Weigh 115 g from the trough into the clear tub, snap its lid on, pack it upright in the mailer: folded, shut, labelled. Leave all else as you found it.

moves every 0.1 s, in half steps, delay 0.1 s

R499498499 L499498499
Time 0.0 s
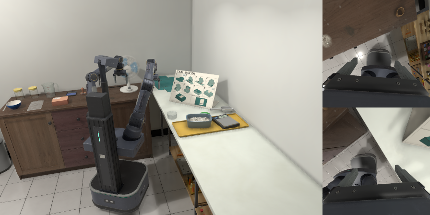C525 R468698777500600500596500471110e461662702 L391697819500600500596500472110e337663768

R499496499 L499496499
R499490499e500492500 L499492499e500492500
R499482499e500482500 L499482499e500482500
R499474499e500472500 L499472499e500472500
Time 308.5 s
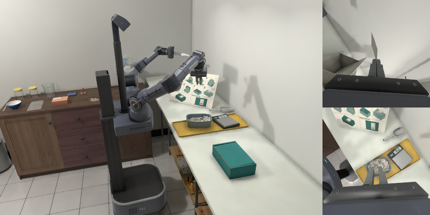C525 R556653665509594532597500474012e503621589 L538637838590509458508400496000e429664818

B484433513
B484430514
B484429514
B483426515
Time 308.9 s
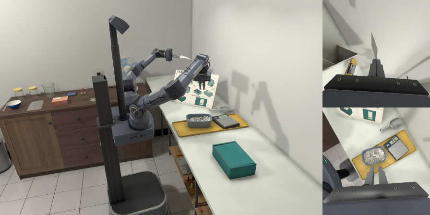C525 R558653644508594533597500477012e508621563 L534637816592509461508400496000e425664789

B483426514
B483425514
B483427514
B483427515
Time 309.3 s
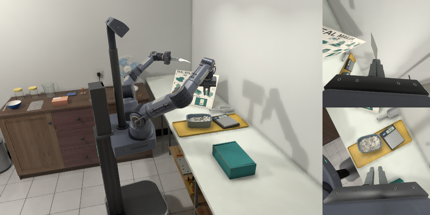C525 R561653614506594533598500482012e514621534 L529637785593509465508400497000e422664757

B484428514
B484427514
B484431514
L498500499 B484432514
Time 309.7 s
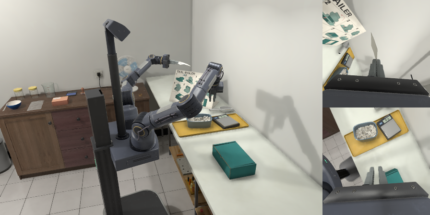C525 R565653589505594533599500486012e522621507 L526637758595509469508400497000e420664725

B485434513
B486438511
B486441511
B487447511
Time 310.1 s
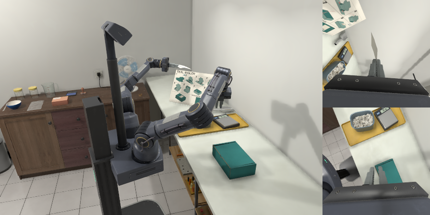C525 R570653566503594534599500490012e530621482 L524637734596509473509400498000e420664697

B488450510
B489454509
B491459508
B492465507
